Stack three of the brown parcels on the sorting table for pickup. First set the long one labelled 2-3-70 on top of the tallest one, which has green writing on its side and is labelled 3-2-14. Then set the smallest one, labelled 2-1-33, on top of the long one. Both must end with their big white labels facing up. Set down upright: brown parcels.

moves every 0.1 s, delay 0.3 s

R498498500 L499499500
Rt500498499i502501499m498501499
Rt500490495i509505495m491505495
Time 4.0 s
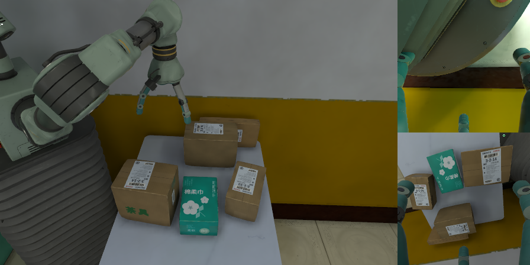C539 R478607404500600500432500574142t500418647i571541647m429541647e446559343 L318814475509599508409512460142t500582647i571459647m429459647e281696450

Rt500481488i518510489m482510489 L500500500
Rt500476483i521512484m479512484
Rt500481485i517510486m483510486
Rt500491491
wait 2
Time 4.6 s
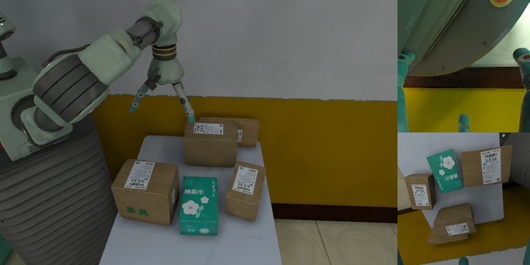C539 R478607404500600500432500574142t500400636i586549638m414549638e446559343 L318814475509599508409511460142t500582647i571459647m429459647e281696450

R499499497500500499500
R501496477501500497500
R503495455503500495500
R505499441506499493500e479537449
R505506439509498493500e481549447
R507516449511496494500e483554452
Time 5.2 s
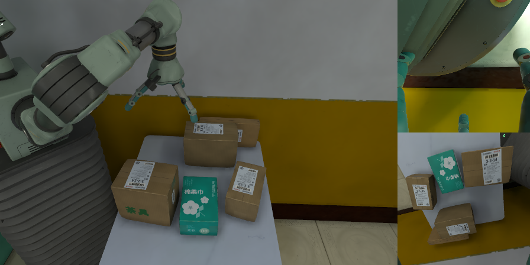C539 R478607402501600500432500574142t500392627i596555629m404555629e445560341 L318814475509599508409511460142t500582647i571459647m429459647e281696450

R510524462514494495500e481552458
R513531477518492495500e480547466
R518537495523490495500e484548472
R523540514527489494500e495550481
R529539536529488494500
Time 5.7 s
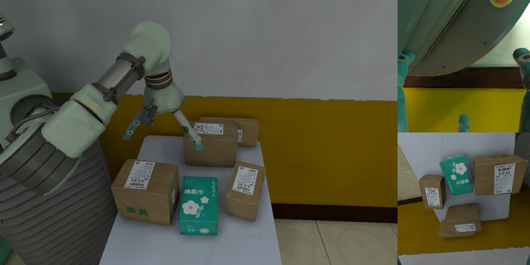C539 R481611379510598516430496571142t500392627i596555629m404555629e436579319 L318814474509599509409512460142t500582647i571459647m429459647e281696450

R534534554530488495500
R538528568528489497500
R540523576524490498500
R541519580518491499500
R541518581512491499500
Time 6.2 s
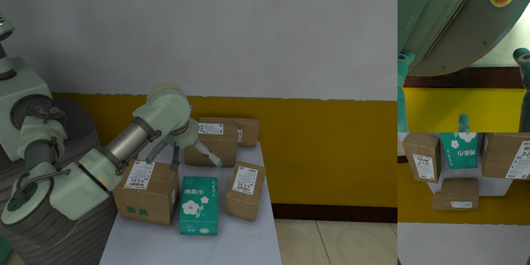C539 R492627387511583555418477552142t500392627i596555629m404555629e436601312 L318814475509599509409512460142t500582647i571459647m429459647e281696450

R541521581505492499500
R541525580498492498500
R540530579490491496500e558522586
R539535577482489494500
R535539574473486492500
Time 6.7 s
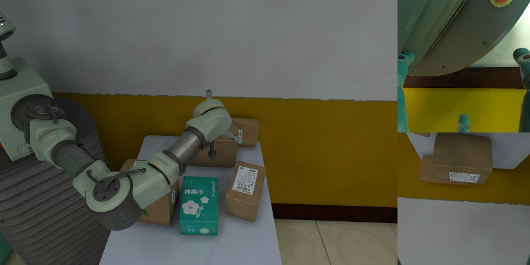C539 R511636422502566575411467531142t500392627i596555629m404555629e460614330 L318814475509599508409511460142t500582647i571459647m429459647e281696450

R528540570466485491500
R517535563461484491500
R506528554460484492500
R493519545463486494500
R486511536469490496500
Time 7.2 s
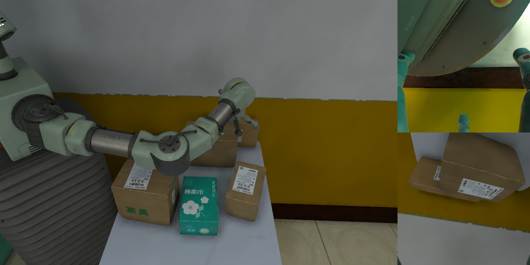C539 R528653454495584554404481520142t500392627i596555629m404555629e482618373 L318814475509599508409511460142t500582647i571459647m429459647e281696450

R487504521481494498500
R492500509491498499500
hold
hold
hold
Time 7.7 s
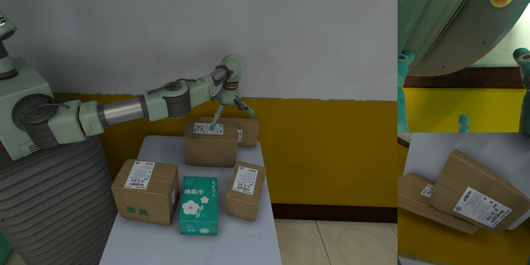C539 R527662473496600507400496506142t500392627i596555629m404555629e480608418 L318814475509599508409511460142t500582647i571459647m429459647e281696450

R498500500
hold
R497499500
R496498500
hold
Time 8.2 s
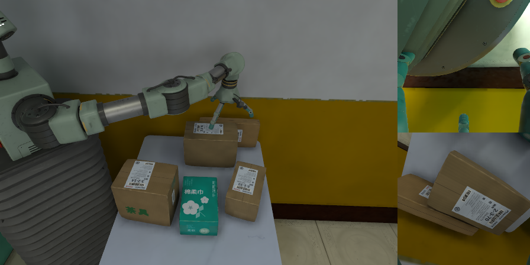C539 R527662473496600504400496506142t500392627i596555629m404555629e479608420 L318814475509599508409511460142t500582647i571459647m429459647e281696450

hold
R498498499 L499499500
hold
hold
R500506501
R504519503
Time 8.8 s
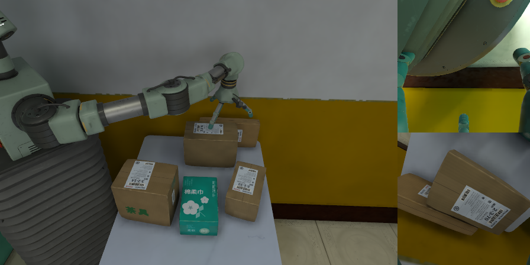C539 R526663473496600504400496506142t500392627i596555629m404555629e480608419 L318814475509599508409511460142t500582647i571459647m429459647e281696450

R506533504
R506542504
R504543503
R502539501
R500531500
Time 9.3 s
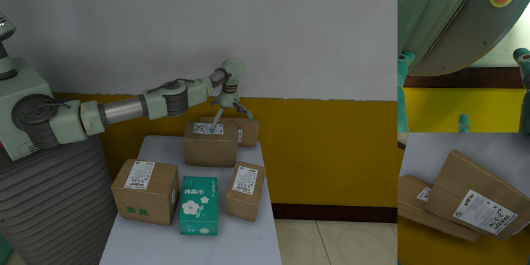C539 R528670474496600504400496506142t500392627i596555629m404555629e479611422 L318814475509599508409511460142t500582647i571459647m429459647e281696450

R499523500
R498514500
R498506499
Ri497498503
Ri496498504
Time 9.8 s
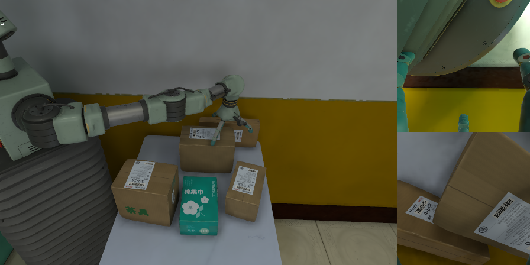C539 R529685474496600504400496506142t500392627i598557626m404555629e477621428 L318814475509599508409511460142t500582647i571459647m429459647e281696450

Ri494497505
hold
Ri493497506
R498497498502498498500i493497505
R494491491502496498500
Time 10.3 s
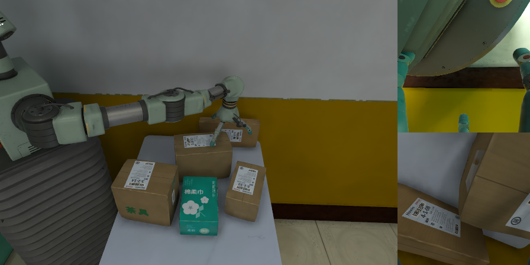C539 R529686474495600503400495506142t500392627i599556626m404555629e476622429 L318814475509599508409511460142t500582647i571459647m429459647e281696450

R489484482502493498500i494497505
R484477471503490499500
R480471464503489499500i501500500
R480468464502491499500i503502498
R483472470501494500500i504502497
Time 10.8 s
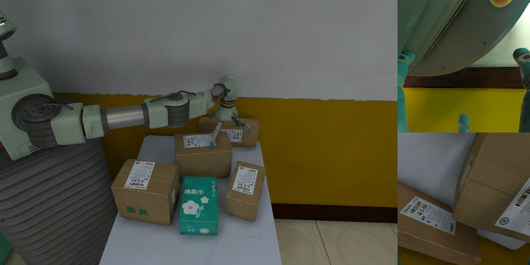C539 R526683471497600503400497501142t500392627i591553632m404555629e480620420 L318814475509599508409511459142t500582647i571459647m429459647e281696450

R489481482
R494491492
hold
hold
hold
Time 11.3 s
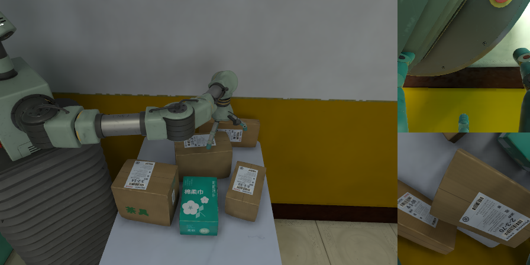C539 R520673458497600505401498490142t500391627i595555629m404555629e484614396 L317814475509599508409511460142t500582647i571459647m429459647e281696450

hold
hold
R499497499
R500496500
hold
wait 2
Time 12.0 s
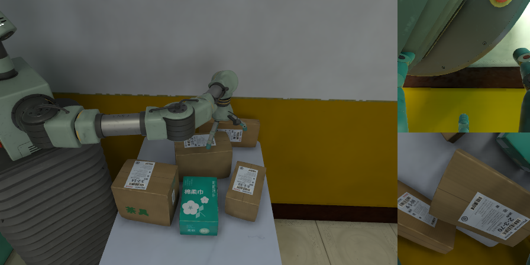C539 R520673458496600505401497490142t500391627i595555629m404555629e484613395 L318814475509599508409511460142t500582647i571459647m429459647e281696450

R497511498499499500500
R495523497499498500500
R495532497498498500500
R496531498499498500500
R497525500
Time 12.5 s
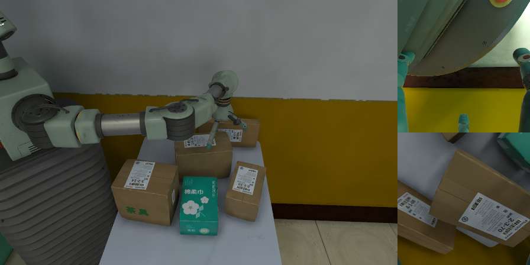C539 R520674458496600505401497489142t500391627i595555629m404555629e484613395 L318814475509599508409511460142t500582647i571459647m429459647e281696450

R498518500
R499509500
hold
hold
hold
